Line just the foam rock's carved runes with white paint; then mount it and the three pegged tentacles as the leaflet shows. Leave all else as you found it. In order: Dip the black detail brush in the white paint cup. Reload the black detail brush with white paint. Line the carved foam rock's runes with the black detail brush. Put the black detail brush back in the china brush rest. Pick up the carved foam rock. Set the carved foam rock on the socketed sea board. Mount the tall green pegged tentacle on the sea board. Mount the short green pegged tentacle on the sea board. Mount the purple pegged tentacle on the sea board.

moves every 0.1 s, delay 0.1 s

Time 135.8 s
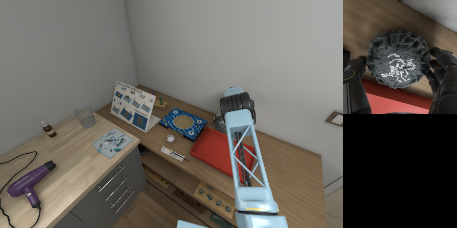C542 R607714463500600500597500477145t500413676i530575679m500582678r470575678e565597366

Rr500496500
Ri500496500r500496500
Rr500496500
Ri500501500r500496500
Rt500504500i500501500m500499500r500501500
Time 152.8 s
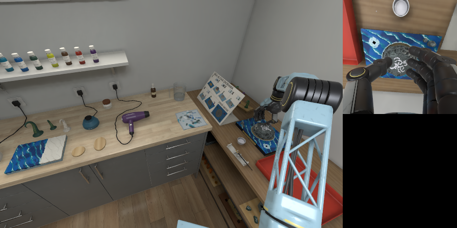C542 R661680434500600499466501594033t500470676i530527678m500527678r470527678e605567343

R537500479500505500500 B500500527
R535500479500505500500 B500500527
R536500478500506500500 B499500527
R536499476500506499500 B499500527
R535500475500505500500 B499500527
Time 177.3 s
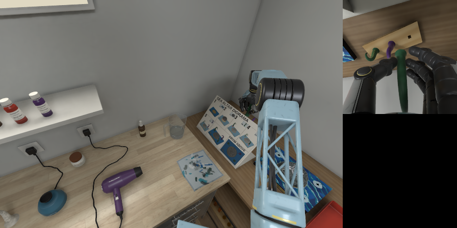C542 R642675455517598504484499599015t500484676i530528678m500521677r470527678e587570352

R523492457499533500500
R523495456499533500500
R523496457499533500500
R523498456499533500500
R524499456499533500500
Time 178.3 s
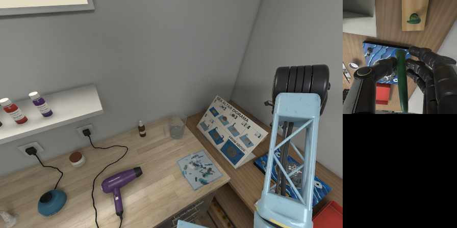C542 R666673410509599485586500551015t500484676i530528678m500522677r470527678e589556342

R522515459500532500500
R521522462499532500500
R518528468499530500500
R511529480499523500500
R506524489500515500500
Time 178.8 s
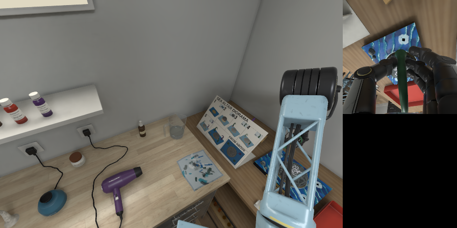C542 R675681391500598482600500501015t500484676i530528678m500522677r470527678e596559341

R502514496500507500500
hold
R500500500500500499500
hold
hold
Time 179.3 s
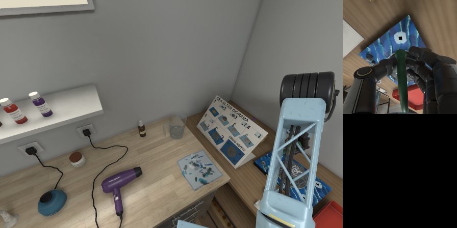C542 R678689387497598483598500481015t500484676i530528678m500522677r470527678e598562342

R500503503
R500508507500499499500
R499515511500499498500
R499518513500498498500
R500517511500498498500
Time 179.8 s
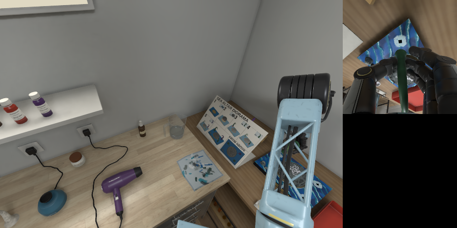C542 R678693389498598482598498482015t500484676i530528678m500522677r470527678e598565344

R500516507
R500511503
R500508500
hold
hold
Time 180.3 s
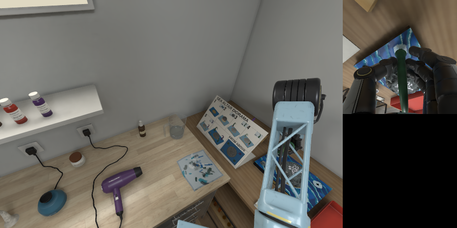C542 R678700393500598482599497484015t500484676i530528678m500522677r470527678e598570347

hold
hold
R500500500
hold
R500501500
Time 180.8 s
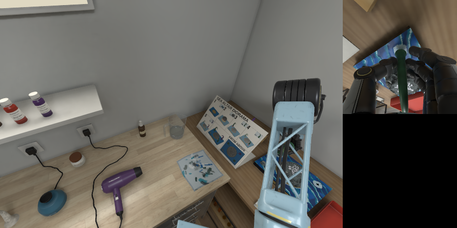C542 R678700393500598482599497484015t500484676i530528678m500522677r470527678e598570347

R500502500
hold
R500501500
R500501500
R500502500
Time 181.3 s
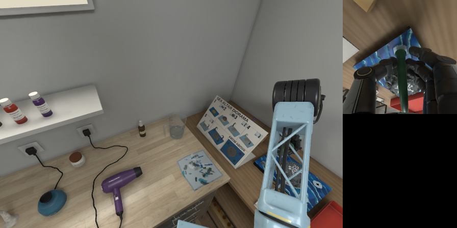C542 R678701393500598482599497484015t500484676i530528678m500522677r470527678e599570347

R500502500
hold
R500501500
R500502500
R500502500
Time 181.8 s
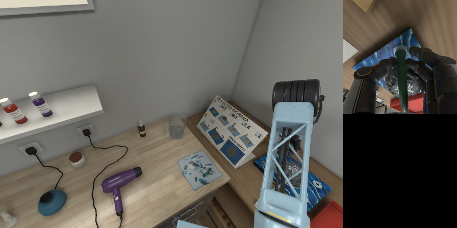C542 R678702393500598482599497484015t500484676i530528678m500522677r470527678e599571348

R500503500
R500504500
R500505500
R500504500
R499504500
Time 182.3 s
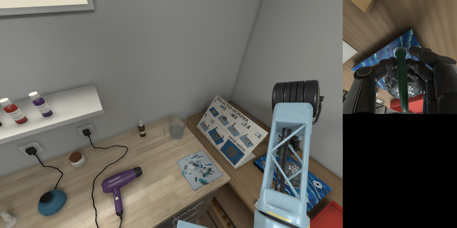C542 R678704393500598482599497484015t500484676i530528678m500522677r470527678e599572348

R499503500
R500503500
R500502500
R500502500
hold
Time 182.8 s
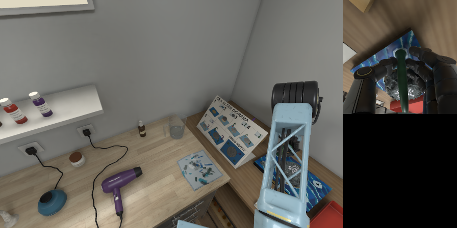C542 R678705393500598482599497484015t500484676i530528678m500522677r470527678e599573348

hold
Rt500499500m500491497
Rt500499500m500499500
Rm500501500
Ri500501500r500501500
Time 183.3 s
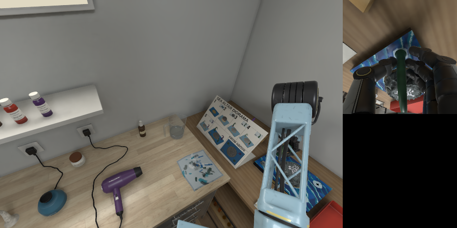C542 R678705393500598482599497484016t500482676i530528678m500521677r470527678e599573348

Rt500500499i500502500m500501500r500502500
Rt500499500i500503500m500501500r500503500
Rt500495500i500506500m500505500r500506500
Rt500490500i500504500m500507500r500504500
Rt500490500i500502500m500506501r500502500
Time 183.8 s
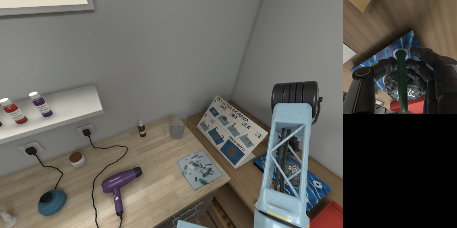C542 R678706393500598482599497484021t500480676i530531678m500525677r470530678e599573348

R500498499i500499500m500502501r500499500
R500487499i500498500m500499501r500498500
R500472500i500498500m500498500r500497500e494487495
R500453500500500501500i500497500m500498500r500497500e492479491
R500442502500500502500i500497500r500497500
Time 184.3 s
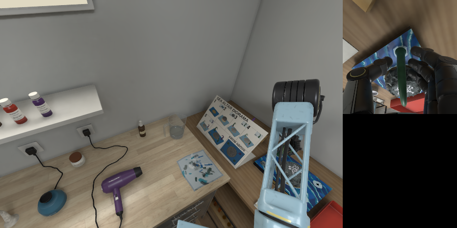C542 R678700392500598482599497484035t500471676i530531678m500529678r470531678e598570347

R498441508501500502500i500497500r500497500
R494449518502501502500r500498500
R487467536504501501500
R482485551505501500500
R479500559506501499500
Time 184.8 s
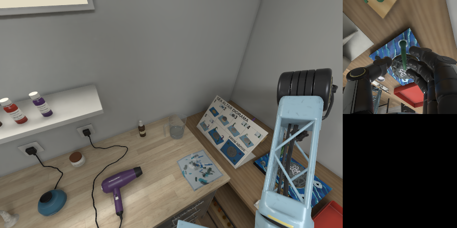C542 R675674400498599486599500483034t500471676i530528678m500528678r470527678e595560342

R479509560506501499500
R480520555507501499500
R483530549507501499500
R489533533506501499500
R494530518
